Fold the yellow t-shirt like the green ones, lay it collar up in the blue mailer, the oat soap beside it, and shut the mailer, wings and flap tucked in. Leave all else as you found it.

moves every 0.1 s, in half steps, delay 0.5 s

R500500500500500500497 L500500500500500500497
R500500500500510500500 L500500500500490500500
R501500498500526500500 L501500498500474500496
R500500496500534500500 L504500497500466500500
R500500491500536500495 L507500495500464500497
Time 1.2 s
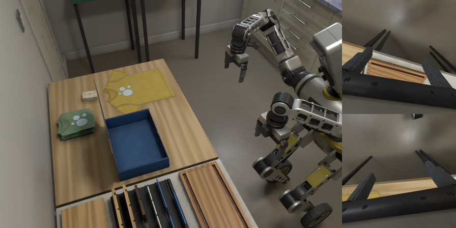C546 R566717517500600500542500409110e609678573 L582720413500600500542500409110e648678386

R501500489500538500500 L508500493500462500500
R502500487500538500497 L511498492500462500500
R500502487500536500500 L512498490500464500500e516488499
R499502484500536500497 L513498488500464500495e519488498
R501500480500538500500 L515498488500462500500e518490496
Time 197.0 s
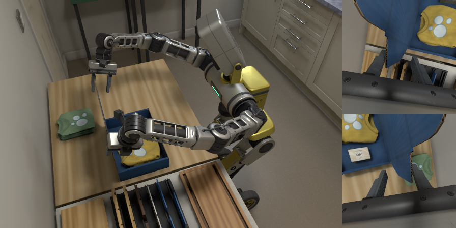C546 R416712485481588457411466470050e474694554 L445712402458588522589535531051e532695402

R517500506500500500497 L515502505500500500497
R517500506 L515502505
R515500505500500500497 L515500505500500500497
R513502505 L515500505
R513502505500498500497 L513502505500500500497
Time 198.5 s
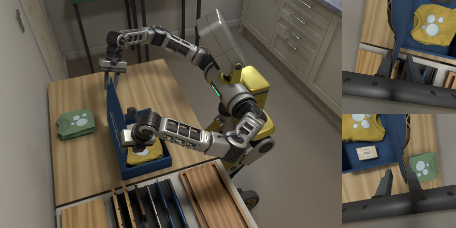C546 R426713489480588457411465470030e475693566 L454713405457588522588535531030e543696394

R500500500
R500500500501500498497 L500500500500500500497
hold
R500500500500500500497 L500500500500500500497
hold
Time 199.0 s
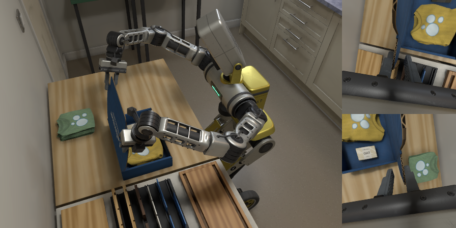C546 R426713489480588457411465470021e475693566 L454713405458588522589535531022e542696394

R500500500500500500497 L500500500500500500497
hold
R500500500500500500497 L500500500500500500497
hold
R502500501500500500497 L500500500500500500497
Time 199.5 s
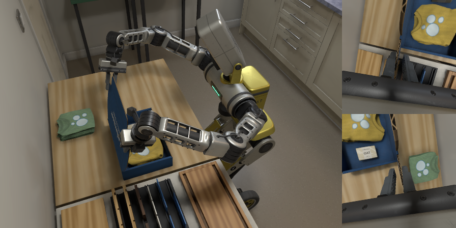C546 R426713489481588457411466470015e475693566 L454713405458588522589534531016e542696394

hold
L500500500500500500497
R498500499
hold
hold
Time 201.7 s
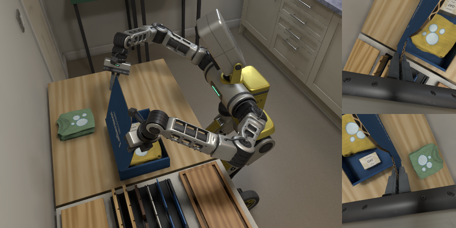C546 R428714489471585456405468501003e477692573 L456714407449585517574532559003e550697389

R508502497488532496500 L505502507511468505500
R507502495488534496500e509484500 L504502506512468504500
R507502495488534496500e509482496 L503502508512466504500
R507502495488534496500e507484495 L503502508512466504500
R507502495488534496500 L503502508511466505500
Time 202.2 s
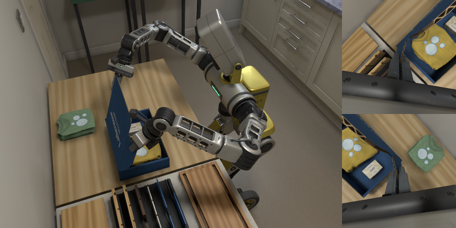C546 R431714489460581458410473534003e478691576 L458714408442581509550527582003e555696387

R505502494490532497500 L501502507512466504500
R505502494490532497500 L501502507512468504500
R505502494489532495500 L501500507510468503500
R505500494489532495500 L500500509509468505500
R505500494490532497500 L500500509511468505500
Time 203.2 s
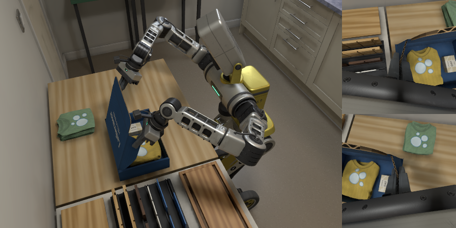C546 R434715485443577471446491584003e481684571 L459715413437577488491509599003e556692389

R503500495493524496500 L497500505507476504500
R502500496494522499500 L498500504507478504500
R500498496494520499500 L498498504507480504500e494486512
R500498496494516499500e507490486 L499498502505484503500
L499500502504490502500
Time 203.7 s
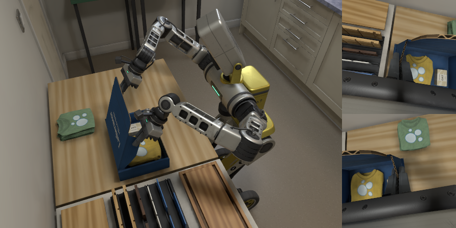C546 R435715484439577479469501595003e482681565 L459715415439576479467500594003e553689392

hold
hold
R504502502498502504500 L504502500498500504500
R509506505496502507500 L508506502499500506500
R511508505497500510500 L513508502498498508500
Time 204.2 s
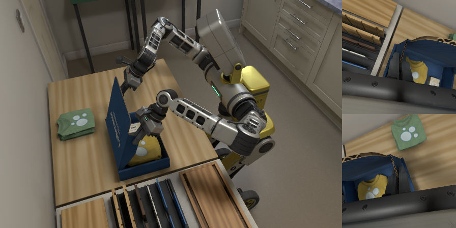C546 R435715482438577485483506598003e483679561 L458715416441576474453494588003e551687394

R511508505497500510500 L513508502497498510500
R511508505497502510500 L513508502496500512500
R512510506496502512500 L514510503496500512500
R514512507496502512500 L514512503496498512500
R514514507496500512500 L514514503496500512500
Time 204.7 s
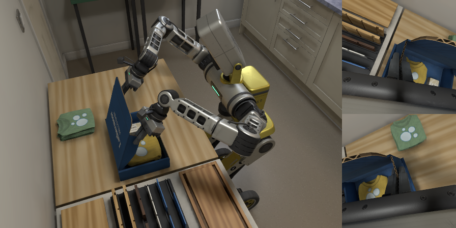C546 R437716483435574484483507598003e484679564 L459716417439574473453493588003e553688393

R514514507496500512500 L516514504496500512500
R514514507496500512500 L516514504495500513500
R514516507495500513500 L516516504495500513500
R514516507495500513500 L514516503495500513500
R512518506498500513500 L514518503496500512500
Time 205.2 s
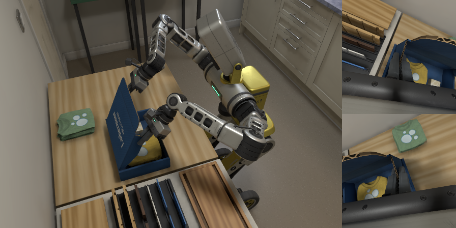C546 R440719484428566481482508598003e484679567 L463719418431566470454492589003e558690390

R512518506498500513500 L514518503496500512500
R512520506496500512500e503496499 L514520503495502511500
R512520506497500510500 L514520503495502509500
R511520505499500511500 L513520502496500507500e510506494
R511520505499498511500 L511520501496500507500
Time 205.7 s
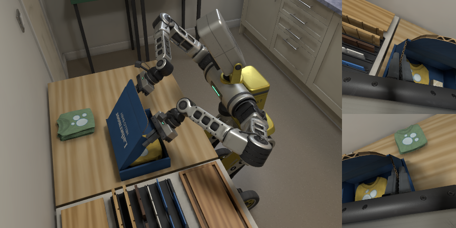C546 R444723486420556477479509597004e485679569 L467723419423555468457491590003e562694387

R509520505498498508500 L509520500495502509500
R507520504499500506500 L509518500496502507500
R506518505499500506500 L509518500497500505500
R504518504499498506500 L506516501497500505500
R504516504499498506500 L506516501497500505500
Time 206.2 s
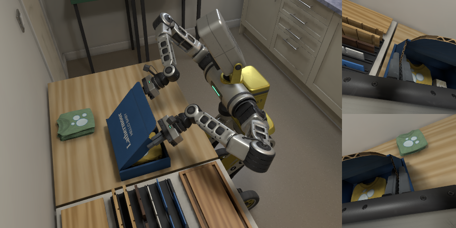C546 R448727487414544475476508597003e485679568 L471727420416544467460491591003e565697384

R504514502500500504500 L504514500498502504500
L503508499499500502500
hold
hold
R497502501500500500505 L498502499501500498500
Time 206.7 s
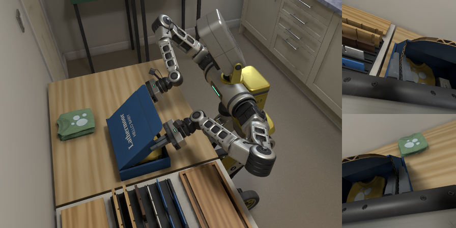C546 R450731488411536472473507596004e483680567 L473731421412535467462492592003e565701383

hold
R500502500499500497506
R501500498
R498500499500502500507
L500502500
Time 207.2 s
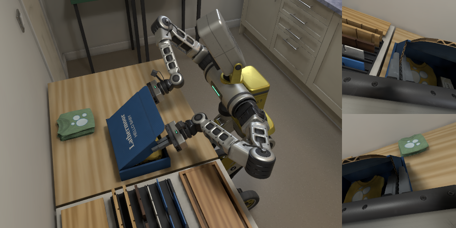C546 R451732488410534472472507596003e483681566 L474732421412533467463493593003e566702382

R501500498500500500500
R504498500
R510496503
R515494505
R519492507500500500504e509488500
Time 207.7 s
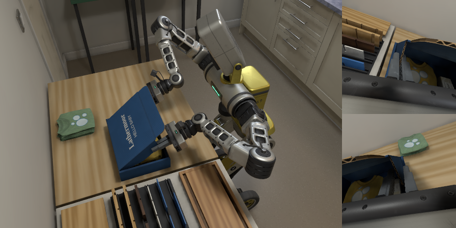C546 R450733488410534472473507596020e482681566 L474732421412533467463493593003e566702382

R523492507e512484499
R528490507
R530488506
R529488506502498501500
R526488506510494503500
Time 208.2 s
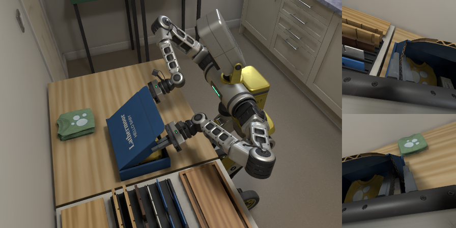C546 R454731490410534472473507596024e484679566 L474732421412533467463493593003e566702382

R522488505520488505503
R520490501524484505500
R519488498524482505500
R520490497524482505500e522484514
R518488496523484507500e522482509
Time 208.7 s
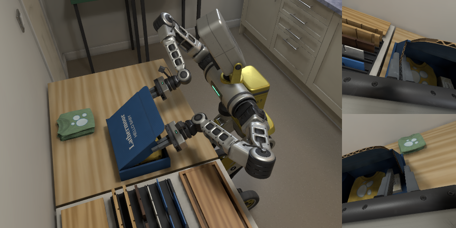C546 R461728491410534471471505596024e487676567 L474732421412533467463493593003e566702382

R519488494523484507500e519484507
R520488492521482506503e518486509
R521488490521482506500
R521486490522484509500
R520486488522484509500
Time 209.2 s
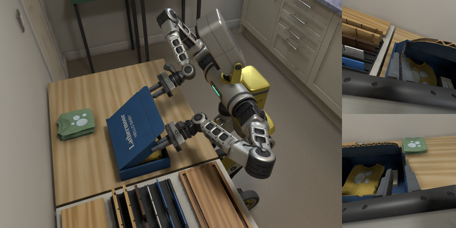C546 R466725491413536466458483589027e492672570 L474732421412533467463493593003e566702382

R520488488522482509500
R518488487522482509500
R516486486521482508500
R514486485520482510500
R512486486521484511503
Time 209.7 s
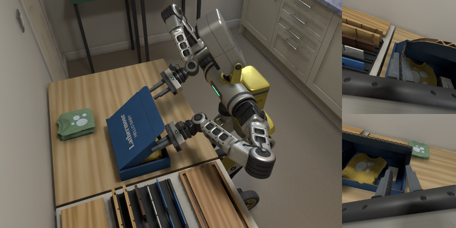C546 R473721489417537459446459573030e496668572 L474732421412533467463493593003e566702382

R510486485521484511500
R511486483520482510500
R508486484519482512500
R505484482519482512500e489510504
R504484479519482512500e479516503
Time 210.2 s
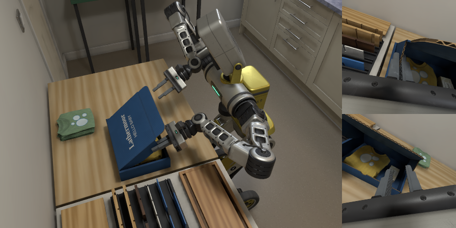C546 R477718485420538454440442555030e500666572 L474732421412533467463493593003e566702382

R502484479519482512500e487510500
R500482478521482513500
R500482478521482513500
R498482477518482514500
R497484479518482514500
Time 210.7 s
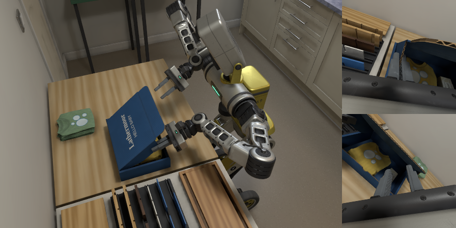C546 R479713480425539447440426530033e499667573 L474732421412533467463493593003e566702382

R497486480518482514500
R494488481518482514500
R493492483517482515500
R494496486515484514500
R496498494510490507500
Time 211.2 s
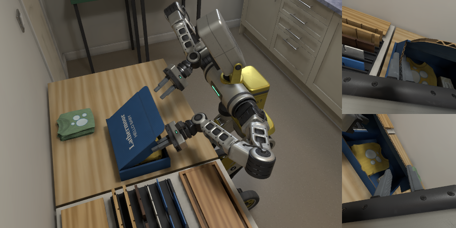C546 R479709474429540443446416508033e498667572 L474732421412533467463493593003e566702382

R499498497504496502500
hold
R500500500
R500502500500500500497 L500502500501500498506
R498502499
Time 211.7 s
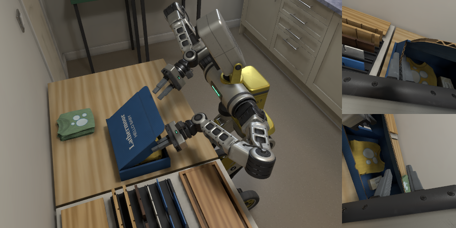C546 R478706470433541438458410486033e498667572 L474732421412533467463493593003e566702382

R496504498
R493506496
R490508493500500500497e499498493
R489508490
R489510490500500500497
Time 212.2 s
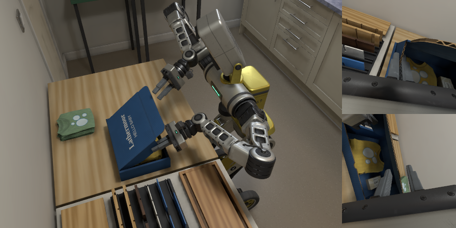C546 R478706470433541438459410486030e498667572 L474732421412534467463493593003e566702382

R487512491
R485512490
R486512488
R488510489500500500497
R488508492
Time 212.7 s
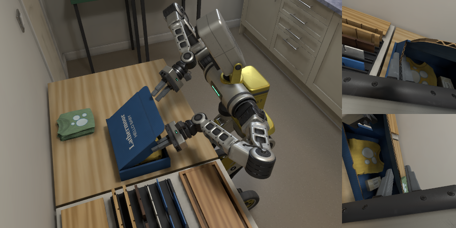C546 R475708468433541438459410486024e496668570 L474732421412534467463493593003e566702382

R490508493500500500496 L500502500500500500510
R492506494
R495504497
hold
hold
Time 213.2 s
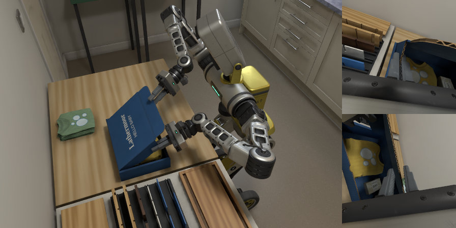C546 R472711465433541438458410486021e494669567 L474732421412534467463493593003e566702382

hold
L498500499498500504500
L498502499496500504500
L498508499496502503500
L498510499496502503500
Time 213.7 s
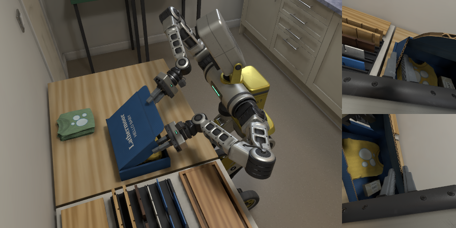C546 R470712464433541438459410486017e493670567 L474733421412534467463493593013e566702382

L499508497
L499508497496502503500
L497510496496502503500
L497510496498500504500
L499508497498500504500
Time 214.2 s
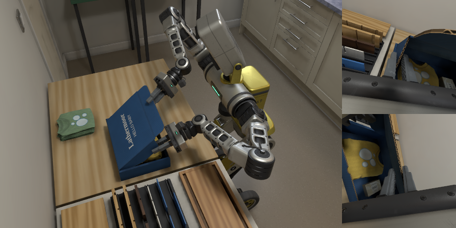C546 R470712464433541438458410486017e493670567 L473734420411531467464495593013e565704382

L499508497496502503500
L499508497496502504500
Le499494502
L500502500496500503500
hold
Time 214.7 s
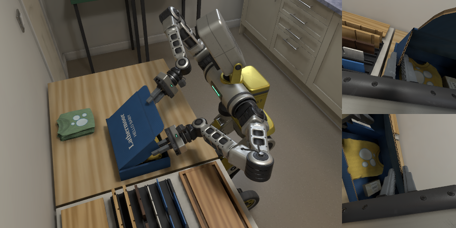C546 R470712464433541438458410486017e493670567 L473736420410527467465496594013e565706381

hold
hold
L500500500500502500497
hold
L500500500500500500500
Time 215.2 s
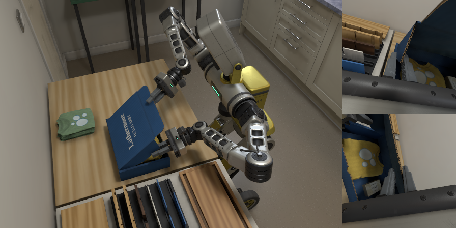C546 R470712464433541438458410486017e493670567 L473737419408523467466498594013e565706381

L500500500500500500497
hold
L501500498500498500497
hold
hold
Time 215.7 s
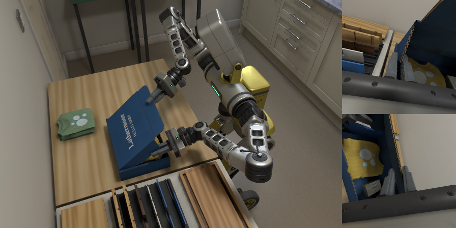C546 R470712464433541438458410486017e493670567 L473737419408523468467498594009e565706381

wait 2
L499500497500500500506
hold
R502504501500500500504
R506512501
R508518502500500500509
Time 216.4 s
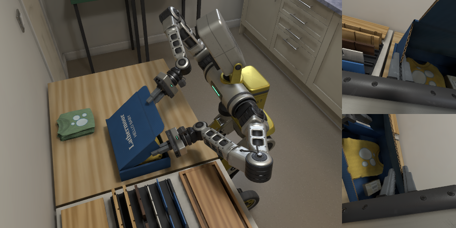C546 R470712464433541438458410486017e493670567 L473737420408523468467499594002e565706381

R508518502
R507516504500500500504
R505514503
R506514501501500498503e503496495
R508516502
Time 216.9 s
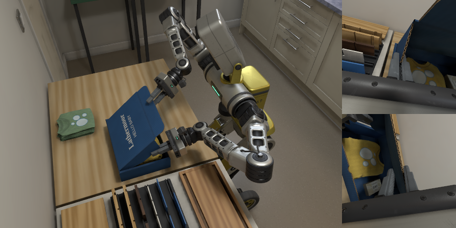C546 R471714465433540438459410486027e492670566 L473737419408523468467499594003e565706381

R507516504 L500500500501498498506
R505516503
R504516502
R504516500
R503518499
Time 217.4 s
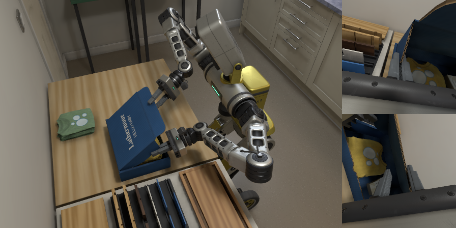C546 R473717465433540438459410486035e492670565 L473737419408523468467499594003e565707381

R503520499
R502520501
R500522500
R500522500
R498522499 L500498500
